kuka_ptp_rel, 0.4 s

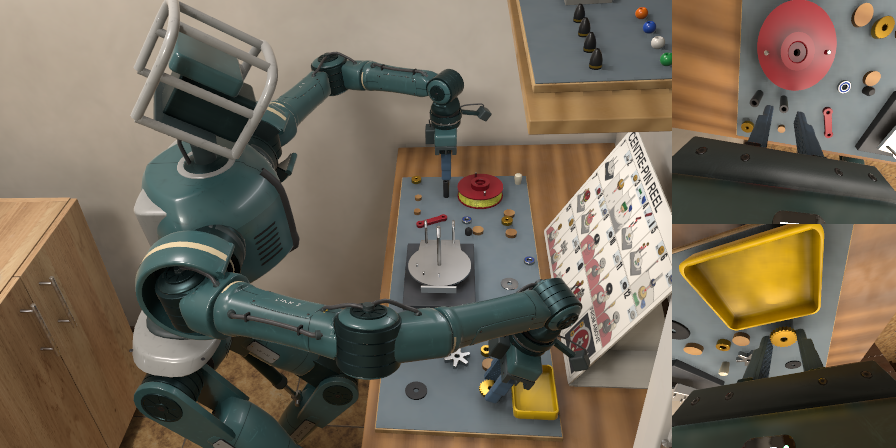R joints 98 25 -113 61 -61 96 -148, 512 -200 41, -40 1 -92, -1 -100 -1, 34. L joints 91 72 -86 103 92 -95 31, 432 380 87, 0 -1 -100, -1 -100 1, 30. Torso joints 292. Base. Camera 452 -965 976, -17 78 -60, 99 13 -11

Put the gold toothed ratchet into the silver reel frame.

R: PTP_REL {A1 4.31, A2 -4.74, A3 1.73, A4 5.67, A5 4.62, A6 0.15, A7 10.20}
R: GRIP(24.5)
L: PTP_REL {A1 -0.03, A2 -0.09, A3 -0.03, A4 -0.05, A5 -0.03, A6 0.01, A7 0.04}
